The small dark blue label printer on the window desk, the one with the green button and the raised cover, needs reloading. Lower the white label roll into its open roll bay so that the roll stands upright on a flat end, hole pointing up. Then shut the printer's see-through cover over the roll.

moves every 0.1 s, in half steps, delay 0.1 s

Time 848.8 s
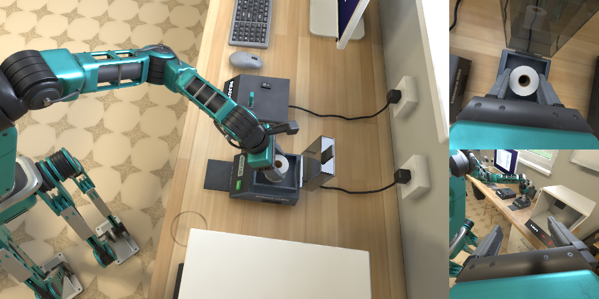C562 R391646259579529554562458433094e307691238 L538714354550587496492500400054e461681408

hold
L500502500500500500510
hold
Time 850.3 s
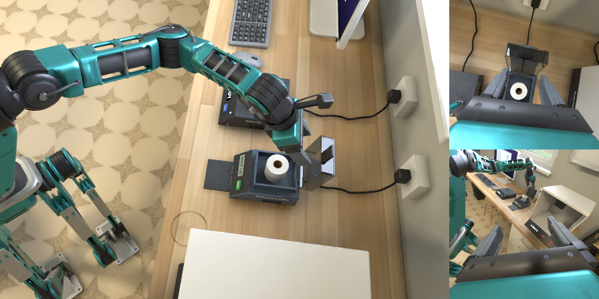C562 R391646259579529554562458433094e307691238 L551684353549587495490500401064e474659404

L554498492
L550516492500502498500
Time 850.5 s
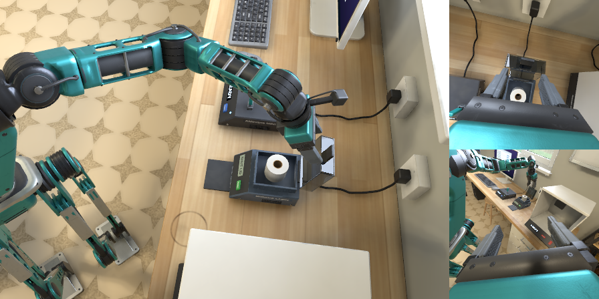C562 R391646259579529554562458433094e307691238 L557683352549587495490500400064e476660398

L540522492
L528520494500502498500
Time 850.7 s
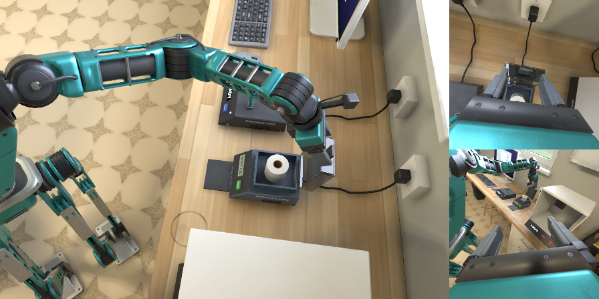C562 R391646259579530554562458433094e307691238 L562686351549587495489500401064e478662394

L516512496
L508506498
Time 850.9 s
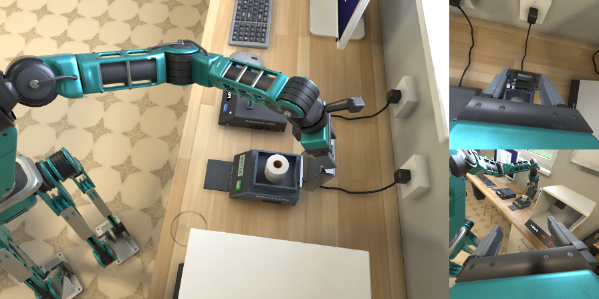C562 R391646259579530554562458433094e307691238 L564687351550587494488500401064e478663393

L502502500
hold
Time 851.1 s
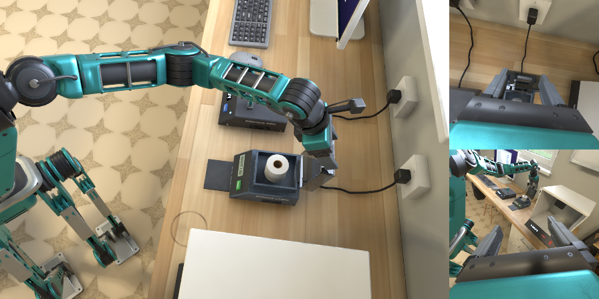C562 R391646259579530554562458433094e307691238 L564687351550587495489500401064e478663392

hold
L500500500500500500463
hold
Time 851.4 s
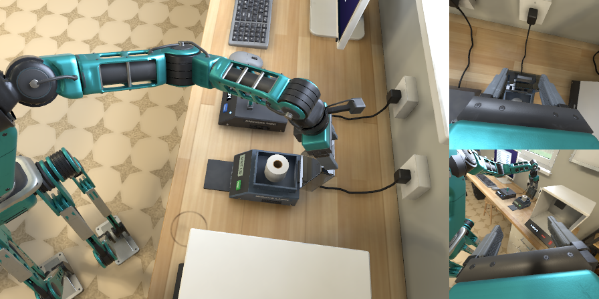C562 R391646259579530554562458433094e307691238 L564687351550586495489500401064e478663393

hold
hold
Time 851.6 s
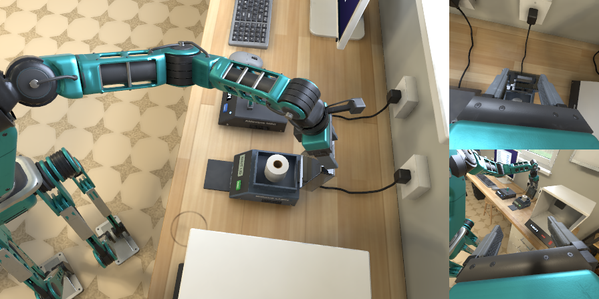C562 R391646259579530554562458433094e307691238 L564687351550586495489500401052e478663392

hold
hold
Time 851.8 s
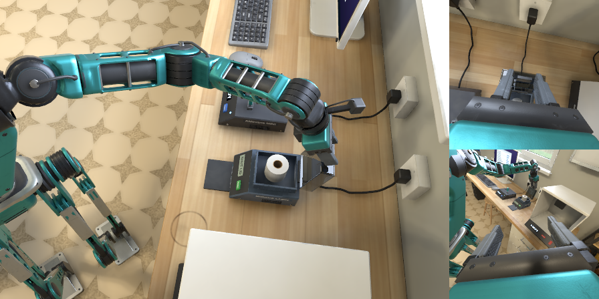C562 R391646259579530554562458433094e307691238 L564687351550586495489500401034e478663392

hold
hold
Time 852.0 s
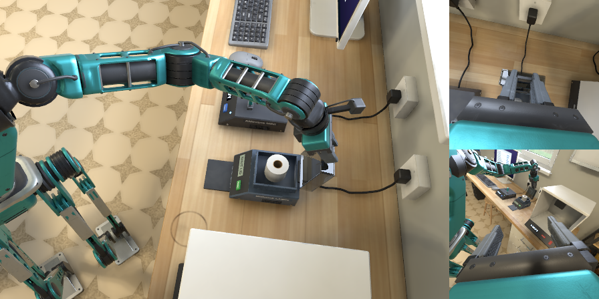C562 R391646259579529554562458433094e307691238 L564687351550586494489500401030e478663392

L496498502
L478494504
L458488508500500498500
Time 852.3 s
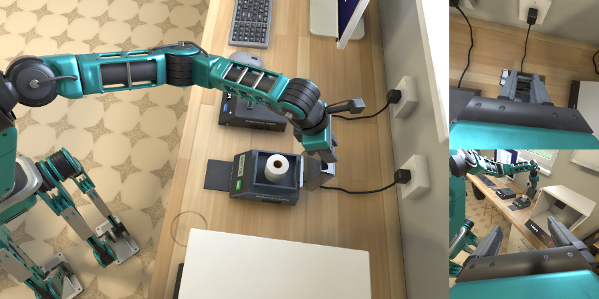C562 R391646259578530554562459433094e307691238 L563687351550586494489500401030e478662395

L448492508500500498500
L446498506500500498500e476476554
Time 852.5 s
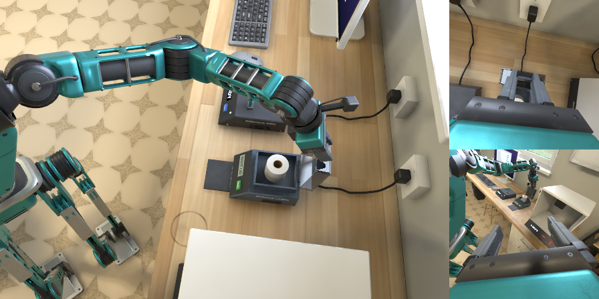C562 R391646259579529554562458433094e307691238 L558685352551586494489500401030e475659401

L446500506e476500540
L438508504500502500500e474538526
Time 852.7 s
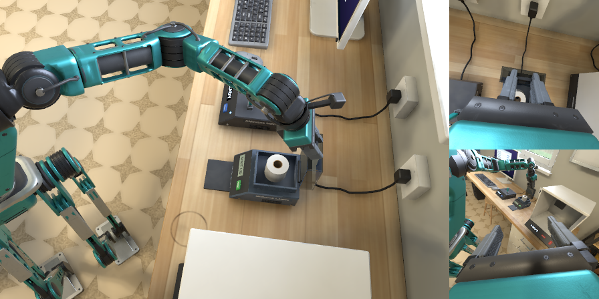C562 R391646259578529555562458433094e307691238 L552685352552585494489500401030e472659406

L426516506500502498500
L418530510500500498500
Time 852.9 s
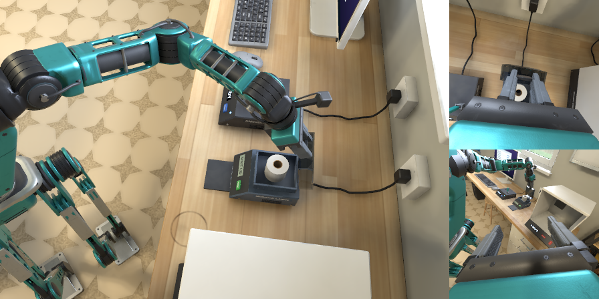C562 R391646259578529555562458433094e307691238 L545686353553585494488500401030e469666408

L420542512500498498500
L428552508498500496500
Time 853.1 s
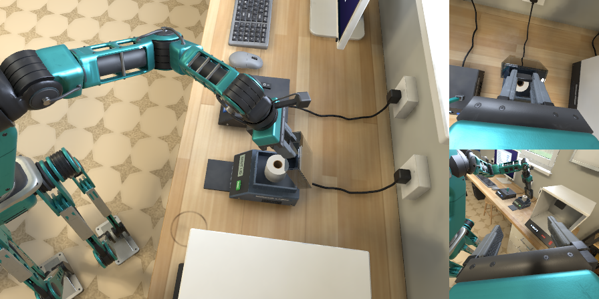C562 R391646260578529555562458433094e307691237 L536689354554584494488500401030e463675411

L436560506498500496500
L448564504500500498500
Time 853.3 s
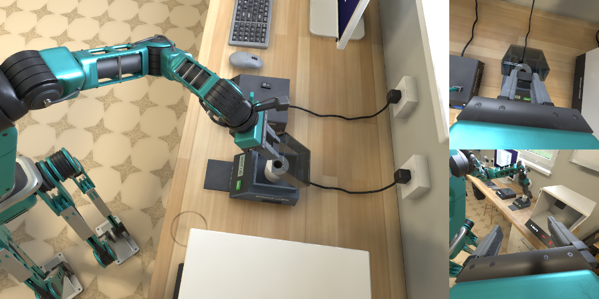C562 R391646260578530555562458433094e307691237 L527697355556582493489500401030e456682413

L462562502500500498500
L474556502
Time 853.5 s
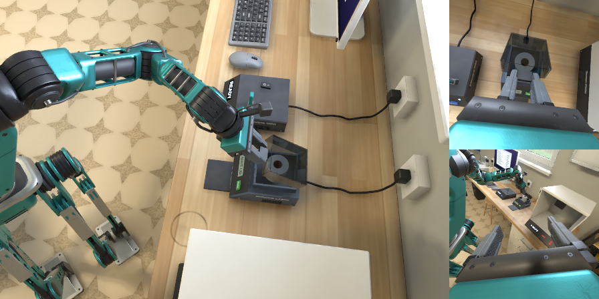C562 R391646259578529555562458433094e307691237 L523702356557582494489500401030e451687414

L482546500500500500500
L490538500500500498500
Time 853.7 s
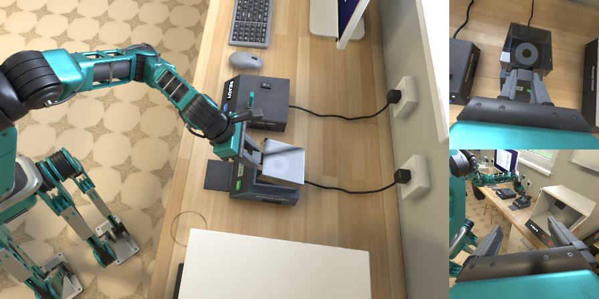C562 R391646259579529554562458433094e307691237 L521707356558581493489500401030e447689415

L492532500
L496524500
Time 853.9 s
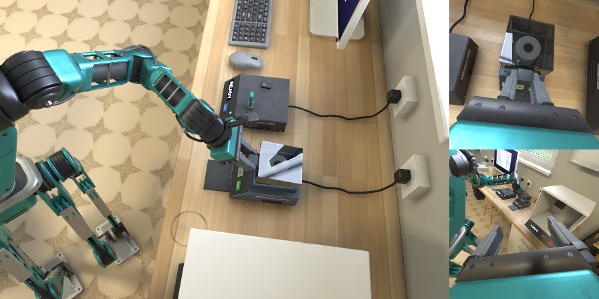C562 R391646259579529554562458433094e307691237 L520711356559581493489500401030e445690415

L498516500
L498508500
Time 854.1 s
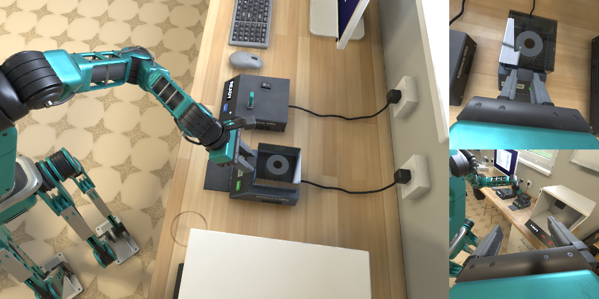C562 R391646259579530554562458433094e307691237 L519713356559581493489500401030e444691415

L500504500
hold
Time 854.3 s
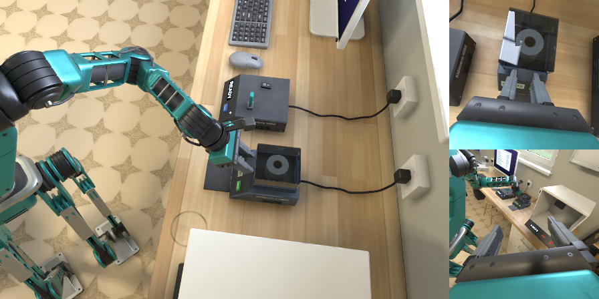C562 R391646259579529554562458433094e307691237 L519714356558581493489500401030e444691415

hold
hold
L500502500500500500540
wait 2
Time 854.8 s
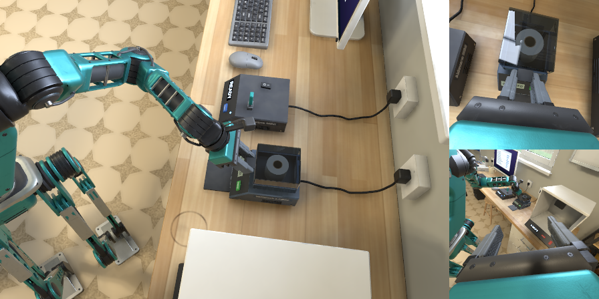C562 R391646259579529554562458433094e307691237 L519714356559581493489500401030e444691415

hold
hold
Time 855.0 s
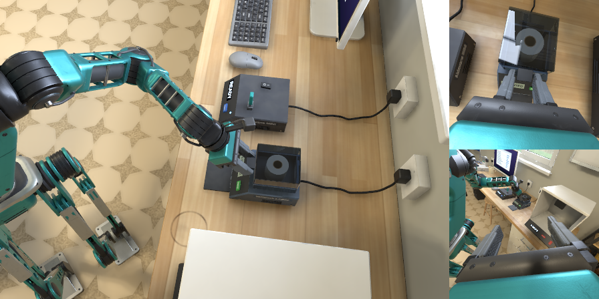C562 R391646259579530554562458433094e307691237 L519714356558581493489500401047e444691415

hold
hold
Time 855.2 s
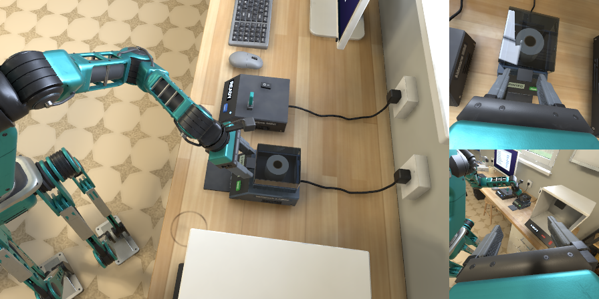C562 R391646259579529554562458433094e307691237 L519714356558581493489500401065e444691415

hold
L492490500
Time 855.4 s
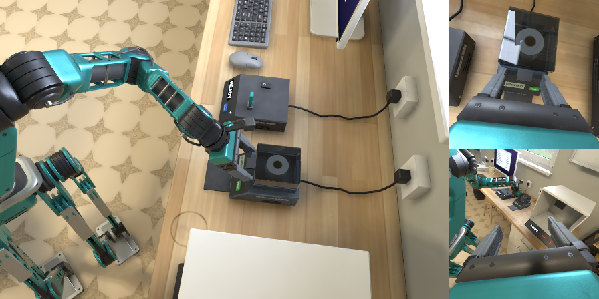C562 R391646259579530554562458433094e307691237 L519714356558581493489500401070e444691415

L480470502
L470448504
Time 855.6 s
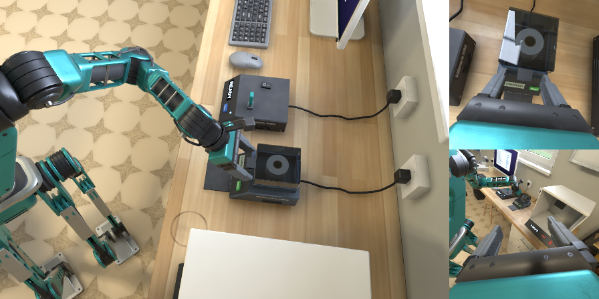C562 R391646259579530554562458433094e307691237 L518713356558581493489500401070e443691416

L464426504
L466416504
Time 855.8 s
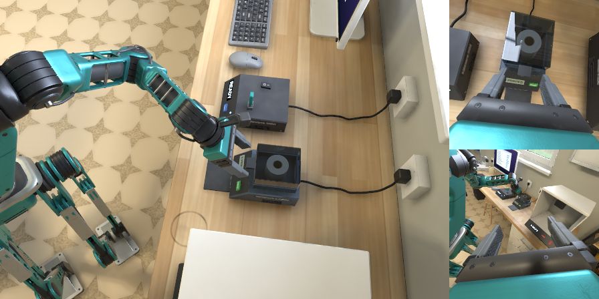C562 R391646259579529554562458433094e307691237 L514706356559581493489500401070e444690416

L476416504e532462508
L486428504e534452512
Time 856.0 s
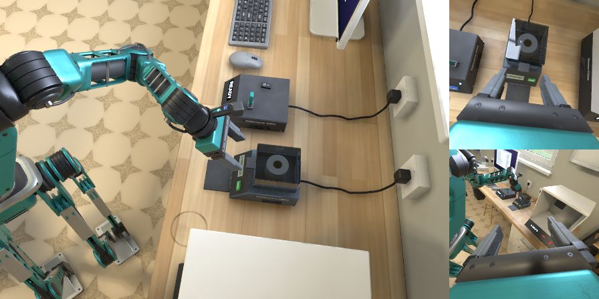C562 R391646259579529554562458433094e307691238 L511696357559581493489500401070e447686417

L492448502e528460510
L496468500e518470508
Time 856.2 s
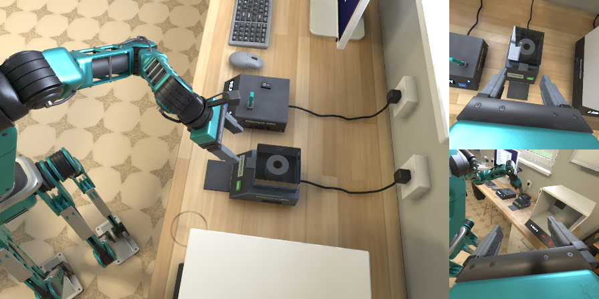C562 R391646259579529554562458433094e307691238 L510689357559581493489500401070e450682418

L498482500e510476508
L498492500e504484506
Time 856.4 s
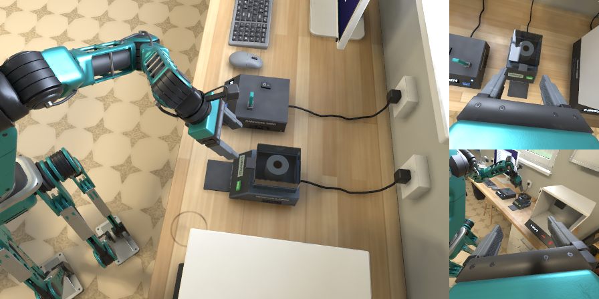C562 R391646259579529554562458433094e307691238 L509686357558581493489500401070e451679419

hold
hold
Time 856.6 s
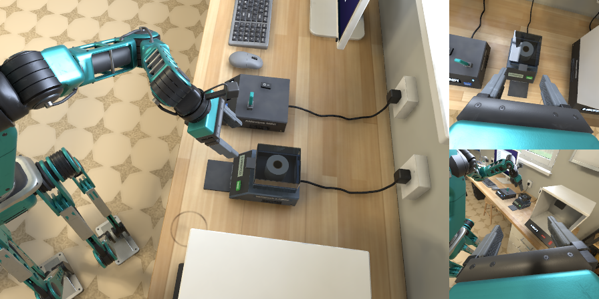C562 R391646259579529554562458433094e307691238 L509686357558581493489500401070e452678419

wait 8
L500498500
hold
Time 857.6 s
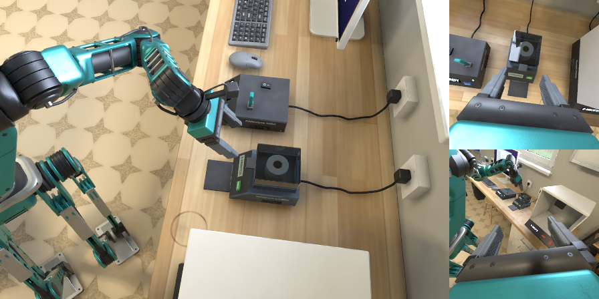C562 R391646259579530554562458433094e307691238 L509686357558581493489500401070e452678419

hold
hold
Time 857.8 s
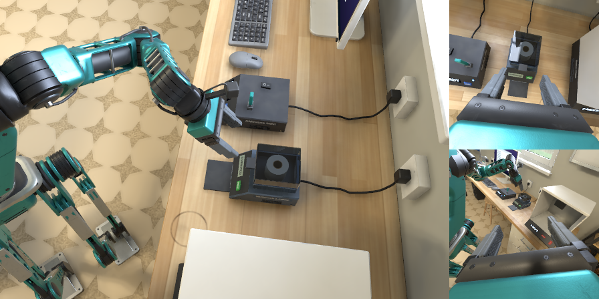C562 R391646259579530554562458433094e307691238 L509685357558581493489500401070e452678419

done
